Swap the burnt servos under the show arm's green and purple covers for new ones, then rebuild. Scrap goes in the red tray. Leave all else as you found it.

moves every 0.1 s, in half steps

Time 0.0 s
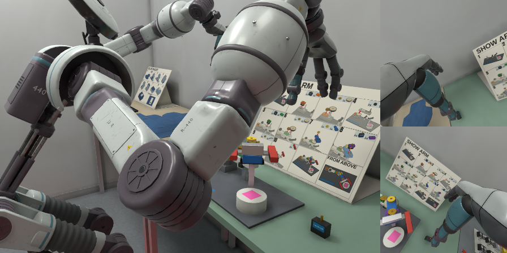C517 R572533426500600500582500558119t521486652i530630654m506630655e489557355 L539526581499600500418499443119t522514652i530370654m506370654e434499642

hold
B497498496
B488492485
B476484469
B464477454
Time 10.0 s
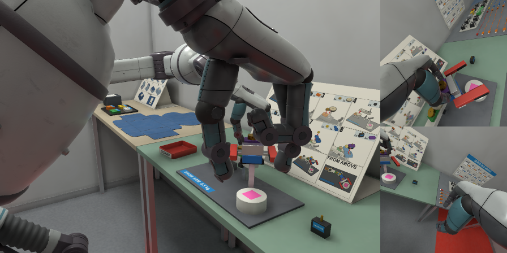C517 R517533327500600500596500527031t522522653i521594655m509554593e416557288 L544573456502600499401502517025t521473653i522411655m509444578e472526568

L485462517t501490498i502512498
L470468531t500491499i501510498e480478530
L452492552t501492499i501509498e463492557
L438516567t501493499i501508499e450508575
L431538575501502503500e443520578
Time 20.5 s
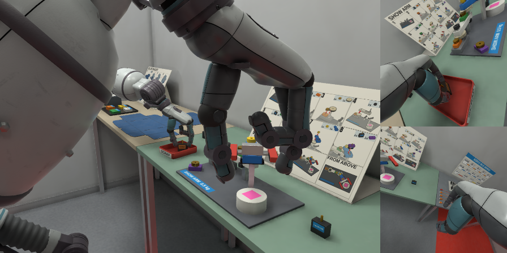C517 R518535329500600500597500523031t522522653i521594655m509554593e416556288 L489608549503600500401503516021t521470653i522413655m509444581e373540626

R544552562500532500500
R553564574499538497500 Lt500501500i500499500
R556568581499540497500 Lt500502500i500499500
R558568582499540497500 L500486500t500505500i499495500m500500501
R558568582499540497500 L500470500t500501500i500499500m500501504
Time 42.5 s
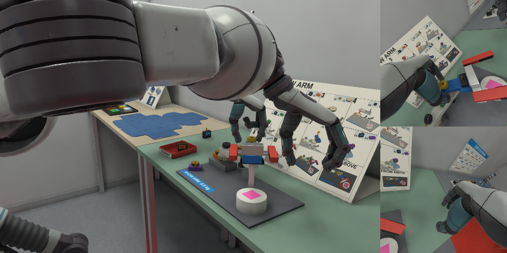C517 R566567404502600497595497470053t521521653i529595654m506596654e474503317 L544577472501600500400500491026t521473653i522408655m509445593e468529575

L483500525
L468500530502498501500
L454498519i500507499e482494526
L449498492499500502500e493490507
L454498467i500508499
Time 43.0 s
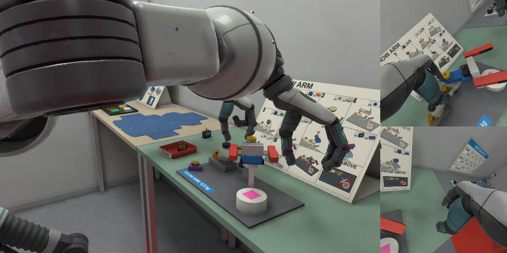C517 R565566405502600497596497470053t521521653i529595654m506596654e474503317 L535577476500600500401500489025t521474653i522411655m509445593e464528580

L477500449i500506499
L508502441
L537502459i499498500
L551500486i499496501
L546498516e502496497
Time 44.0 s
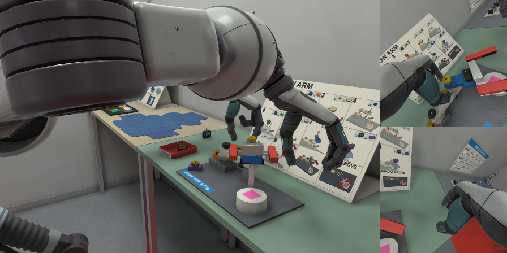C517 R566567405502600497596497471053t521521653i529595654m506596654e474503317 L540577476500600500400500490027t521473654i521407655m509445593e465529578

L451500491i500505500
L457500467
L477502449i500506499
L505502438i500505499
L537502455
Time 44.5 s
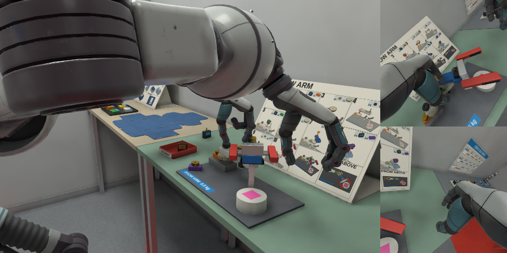C517 R565566404502600497595497470053t521521653i529595654m506596654e474502317 L535577467500600500401500490023t521474653i523414654m509445593e468528575

L552502485i499498500e518498474
L549500516i499497501e502494497
L534498537
L512496549i499495501
L488500554
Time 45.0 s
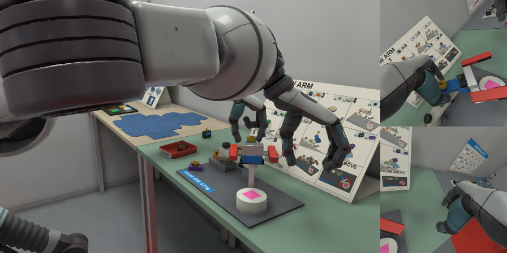C517 R566567404502600497595498470053t521521653i529595654m506596654e474503317 L544577472500600500400500490027t521473654i522407656m509445593e468528574

L469500540
L455500520i500505499
L451500491i500506499e493492507
L456500468
L476500448i500507499
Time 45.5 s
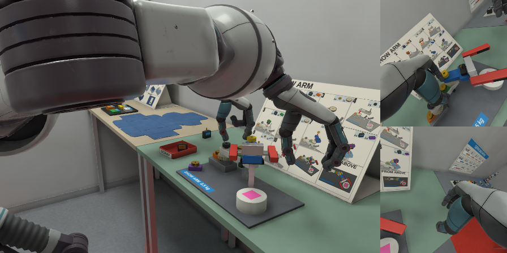C517 R565566405502600497596497471053t521521653i529595654m506596654e474502317 L534577474500600500401500489025t521474653i522411655m509445593e464528580

L507500439i500504499
L536502456
L552502485i499498500
L547500515i499497501e503494495
L534496537
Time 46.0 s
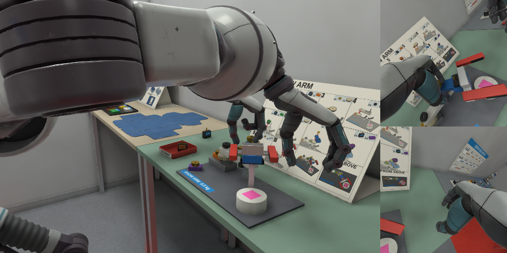C517 R566567404502600497595497470053t521521653i529595654m506596654e474502317 L543577467499600500400499490024t521473654i523413654m509445593e470528571

L512496549i499495501
L489500552
L468502541
L453500520i500504500
L450500493i500505499
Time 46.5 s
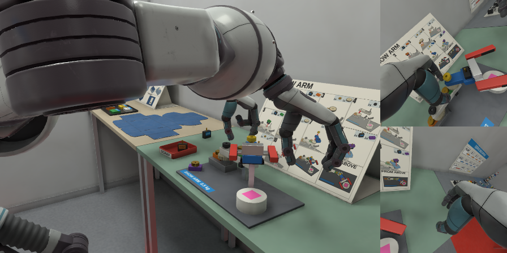C517 R566566405502600497596497471053t521521653i529595654m506596654e474503317 L538577477500600500401500490028t521473653i521406655m509445593e464529580

L457500467i500507499e508494491
L477500449i501507499e522492471
L505500438e533494454
L534500455e529496457
L552502485i499498500e518496471
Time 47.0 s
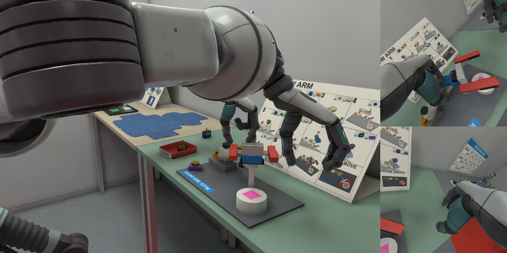C517 R565566404502600497595497470053t521521653i529595654m506596654e474503317 L537576466500600500401500490024t521474653i522414654m509445593e469528573

L549502516i499497501
L534500537
L517500541i499496501
Li499498500
Li499501499
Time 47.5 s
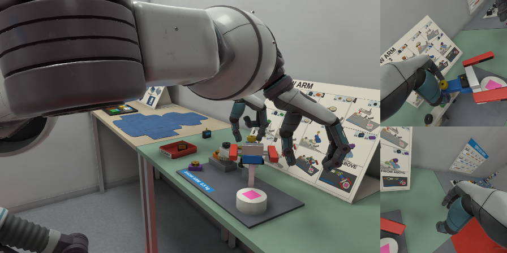C517 R566567404502600497595497470053t521521653i529595654m506596654e474503317 L544576472500600500400500490026t521473654i522408655m509445593e468528574

L496500502i500502499
hold
L496500502i500503500
L488498516i500504500
L475498529501500498500i500505499
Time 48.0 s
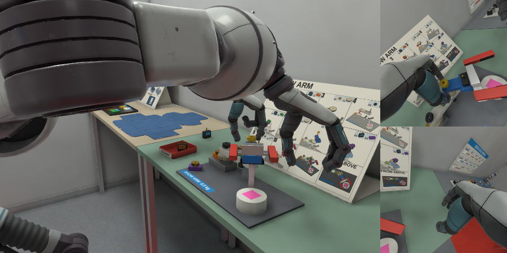C517 R566567404502600497595497470053t521521653i529595654m506596654e474503317 L544577473500600500400500490027t521473653i521407655m509445593e467528576

L461500525
L452500506i501507499e485494521
L452500478
L464500455i500505500
L494502445i500502500
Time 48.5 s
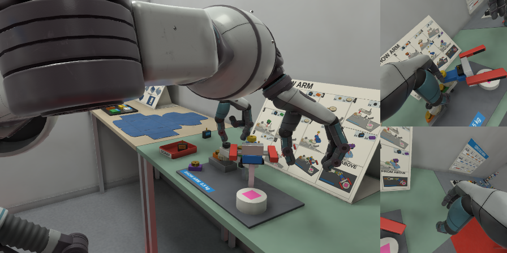C517 R565566404502600497595497470053t521521653i529595654m506596654e474503317 L533576473501600500401501490023t521474653i522414654m509445593e465528578

L523502451i499499500
L544500473i499497500e523498467
L549500500e510496483
L540498527e494500510
L527500540i499497501e484504526
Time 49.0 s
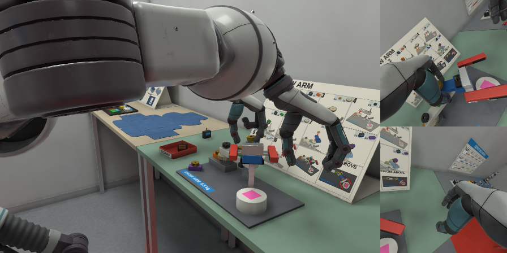C517 R566567404502600497595497470053t521521653i529595654m506596654e474503317 L543576468500600501400500491026t521473654i522409655m509445593e470528572

L523502535e487504520
L522502518e496502507
L514500504
L505502499
hold
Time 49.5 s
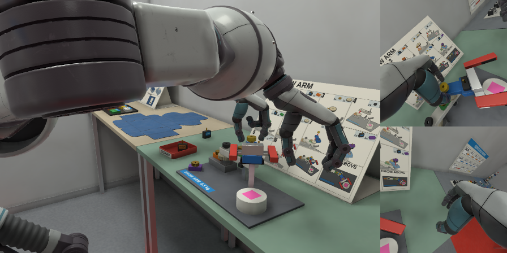C517 R566567404502600497595497470053t521521653i529595654m506596654e474503317 L547577472500600500400500490026t521473654i522410655m509445593e469528574

L500500500
hold
Lt500495500i501506500
Lt500494500i501508500
L500500500499502502500t500494500i501508500
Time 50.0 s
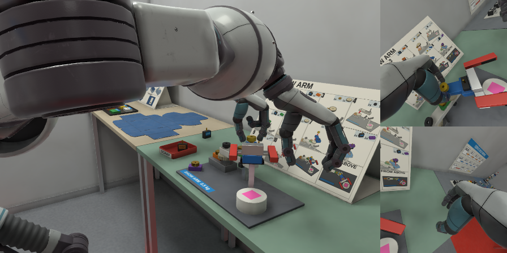C517 R566567404502600497595497470053t521521653i529595654m506596654e474503317 L547577472500600500400500490018t521469654i523416655m509445593e469528574

Lt500495500i501507500
Lt500495500i501507500
Lt500495500i500502500
Lt500497499i500506498
Lt501493498i502510497m500500497
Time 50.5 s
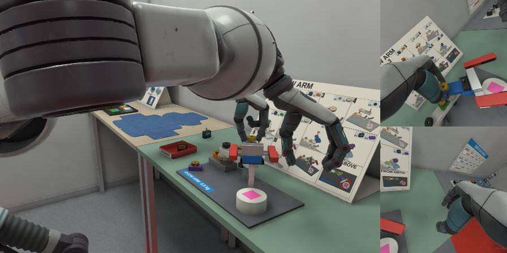C517 R565567404502600497595497470053t521521653i529595654m506596654e474503317 L547577472500600500400500491013t521465654i523420655m509445593e468528574

L500500500500492500500t501489497i502515496m500501496
L499498502500476500500t501489497m500501496
L500496500500464500500m500500496
L500494500500460500500m500500496e519490469
L498494499500468500500m500500496
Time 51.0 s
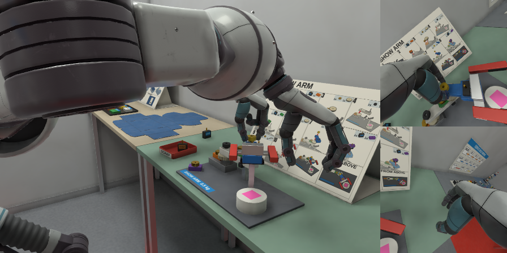C517 R566567404502600497595497470053t521521653i529595654m506596654e474503317 L547576472500600499405500468011t521465653i523421655m509446586e471528570

hold
Lm500500496
L500500500503500499500
Lm500500496
hold
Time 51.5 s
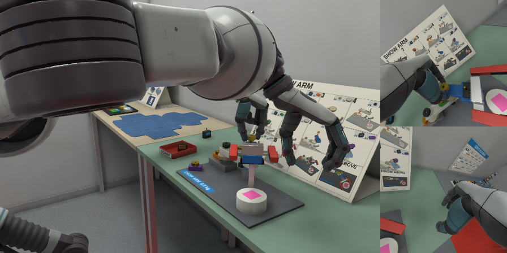C517 R566567404502600497595497470053t521521653i529595654m506596654e474503317 L547576472500600500407500464012t521465653i523421655m509446580e472527568

L500498500t501490498i502512497m500499498
L500486500t501491498i502510497
L498474503t500492498m500499499
L487470520500502500500t500493498i501509498
R499500502 L475478541500506500500i501508498e471486543
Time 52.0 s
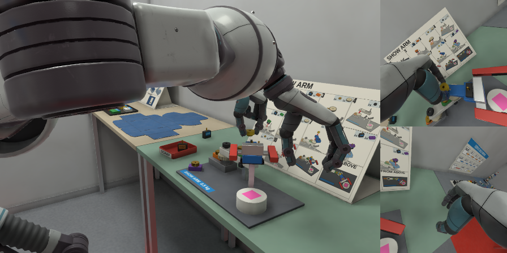C517 R566567404502600497595497470053t521521653i529595654m506596654e474503317 L546572473500600500407500464013t521466653i524421655m509444579e472525569

R495498516 L463500569500508500500t501493498i501507498e453496570
R491496534500498500500 L452520586499512502500t501493499e437512588
R482494560500496500500 L447538594499512502500m500500501e426528598
R478490582502496501500 L447538594499512502500t501494499i501506499e418526595
R471488597502494501500e540470553 L448544593500512500500e414528591
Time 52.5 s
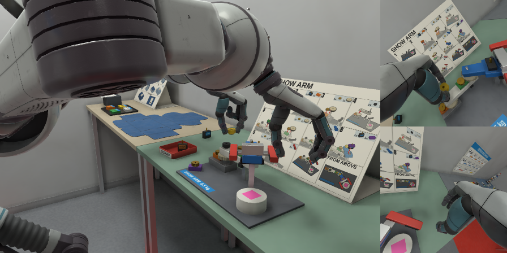C517 R562565417502600498596498473053t521521653i529595654m506596654e478499323 L533577496500600500403500474013t521466653i524421655m509444579e455528590

R471488602502494501500e543468559 L449544591500514500500m500500501e410528586
R468492602501494503500e543472564 L449552588499512502500e407532579
R471488604502494501500e543470568 L452552586499512502500e405528571
R470494606502492501500e542472570 L453562581499512502500e406530562
R470500603502492501500e541474574 L455568578500510500500e405530557
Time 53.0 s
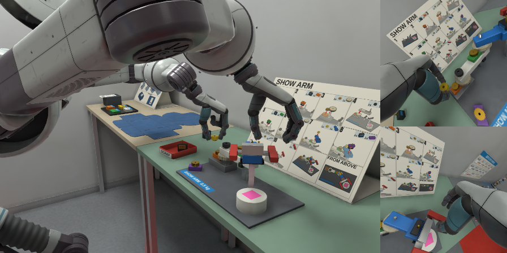C517 R554563444501600499598499478053t521521653i529595654m506596654e489492339 L520591517500600500401500485013t522466653i524421655m509444580e432536609

R470506603502494501500e540480576 L460578569500510500500e412534545
R470518599503494502500e540486576 L466584559500508500500e427534535
R474538589502494504500e538500572 L479584539e450534521
R479550574e536508564 L489572522500502500500
R487550544502498501500e526514542 L498550508
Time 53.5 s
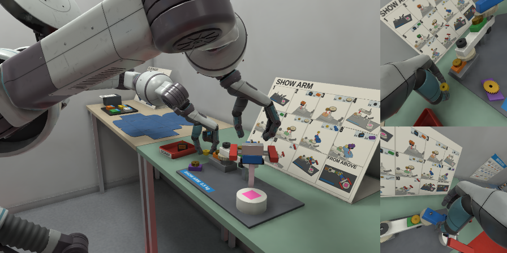C517 R547571466500600499598500482053t521521653i529595654m506596654e498489358 L514611528500600500400500490013t522466653i524421655m509444580e416544617

R496540518e515514518 L499530502
R499520502e505510503 L498516499
R498508499 L499508497
L500504500
hold
